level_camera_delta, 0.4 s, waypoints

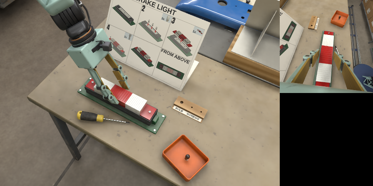R -57 801 537, 43 86 -26, -51 0 -86, 66. Camera 890, 2 83 55, 100 -3 0

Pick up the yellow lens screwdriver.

R457463481501486500480
